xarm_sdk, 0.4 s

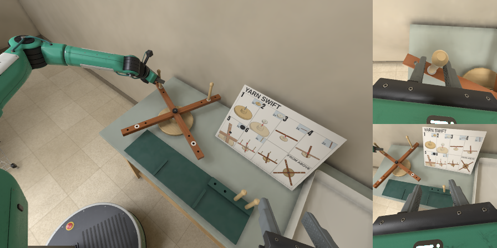R 638 -227 492, 54 54 -64, 71 -70 0, 56. L 708 538 138, 65 17 -74, 25 -97 0, 36. Base. Camera 477 -186 779, 29 50 -82, 89 -45 4
right.set_servo_cartesian([637.8, -227.2, 492.1, 179.6, -50.2, 45.5])
right.set_gripper_position(429)
left.set_servo_cartesian([708.3, 537.8, 137.6, 179.8, -42.5, 14.9])
left.set_gripper_position(276)
base.move(0.0, 0.0, 0.0)

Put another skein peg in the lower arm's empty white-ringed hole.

right.set_servo_cartesian([637.2, -227.2, 492.4, 179.6, -50.2, 45.5])
left.set_servo_cartesian([673.8, 520.6, 177.0, 179.8, -42.6, 14.7])
base.move(0.0, -0.1, 0.0)
